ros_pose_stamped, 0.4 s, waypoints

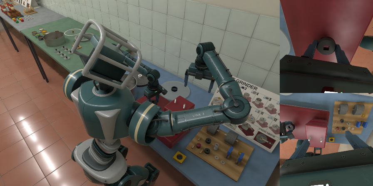R 399 -270 347, -1 0 -100, 18 -98 0, 110. L 377 -15 118, 0 0 -100, -95 30 0, 54. Base. Camera -360 -504 952, 59 48 -65, 60 -80 -4
right_pose: {position: {x: 0.3990, y: -0.2696, z: 0.3475}, orientation: {x: 0.996, y: 0.089, z: -0.003, w: 0.000}}
right_gripper: {position: 0.1100}
left_pose: {position: {x: 0.3771, y: -0.0146, z: 0.1184}, orientation: {x: 0.590, y: -0.808, z: 0.000, w: 0.001}}
left_gripper: {position: 0.0539}
base: {forward: 0.0000, left: 0.0000, turn_left: 0.000}

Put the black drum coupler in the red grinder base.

left_pose: {position: {x: 0.3772, y: -0.0149, z: 0.0994}, orientation: {x: 0.590, y: -0.807, z: 0.000, w: 0.001}}
left_gripper: {position: 0.0440}
base: {forward: 0.0000, left: -0.0001, turn_left: 0.000}
